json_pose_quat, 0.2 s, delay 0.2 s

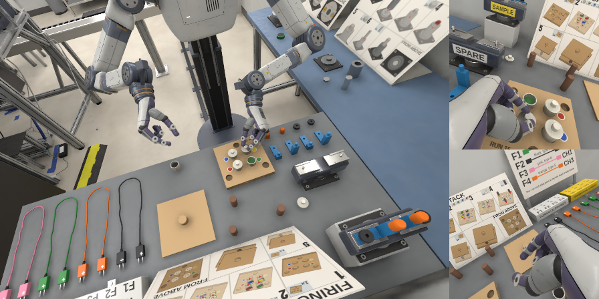R 536 -224 196, 57 57 -59, 71 -71 0, 12, tips 15 28 125, 15 66 126, 7 43 74, -10 41 66, -21 39 60. L 555 5 58, 39 -66 -64, -86 -51 0, 2, tips 15 -34 125, 16 -58 126, 6 -44 68, -10 -41 61, -21 -40 55. Base. Camera 939 -105 665, -54 4 -84, 27 95 -13
{"right": {"position": [0.536, -0.224, 0.196], "rotation": [0.173, -0.823, -0.341, -0.419], "gripper": 0.012, "thumb": [0.015, 0.028, 0.125], "index": [0.015, 0.066, 0.126], "middle": [0.007, 0.043, 0.074], "ring": [-0.010, 0.041, 0.066], "little": [-0.021, 0.039, 0.060]}, "left": {"position": [0.555, 0.005, 0.058], "rotation": [0.209, 0.787, -0.450, 0.367], "gripper": 0.002, "thumb": [0.015, -0.034, 0.125], "index": [0.016, -0.058, 0.126], "middle": [0.006, -0.044, 0.068], "ring": [-0.010, -0.041, 0.061], "little": [-0.021, -0.040, 0.055]}, "base": [0.000, 0.000, 0.000]}

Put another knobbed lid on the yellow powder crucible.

{"left": {"position": [0.555, 0.005, 0.057], "rotation": [0.208, 0.788, -0.447, 0.367], "gripper": 0.015, "thumb": [0.015, -0.026, 0.125], "index": [0.015, -0.068, 0.125], "middle": [0.006, -0.044, 0.070], "ring": [-0.010, -0.041, 0.063], "little": [-0.021, -0.040, 0.057]}}
